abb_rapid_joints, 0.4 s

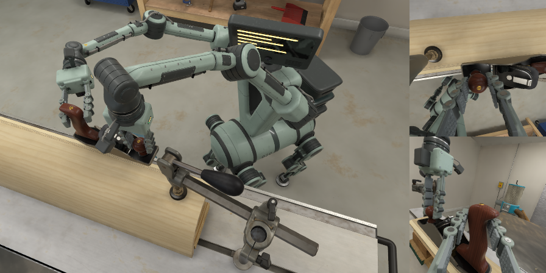R joints 112 20 -96 51 4 50 -72, 722 86 323, 16 99 1, 99 -16 -1, 38. L joints 142 -12 135 40 46 113 37, 608 204 280, 3 -14 -99, 78 -62 11, 35. Torso joints 226. Camera 602 586 826, -22 -50 -83, -90 44 -2
T_ROB_R: MoveAbsJ [111.6,19.8,-96.1,51.3,4.3,49.5,-72.4], vmax, fine, tool0;
T_ROB_R: g_MoveTo 38.0;
T_ROB_L: MoveAbsJ [141.9,-12.1,135.1,39.9,45.5,113.2,36.7], vmax, fine, tool0;
T_ROB_L: g_MoveTo 35.2;
Set_torso [226.2];

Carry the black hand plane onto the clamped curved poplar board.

T_ROB_R: MoveAbsJ [104.9,12.8,-93.4,37.1,3.8,56.5,-77.9], vmax, fine, tool0;
T_ROB_R: g_MoveTo 0.2;
T_ROB_L: MoveAbsJ [136.6,-11.8,134.7,39.3,47.5,107.1,36.6], vmax, fine, tool0;
T_ROB_L: g_MoveTo 0.0;
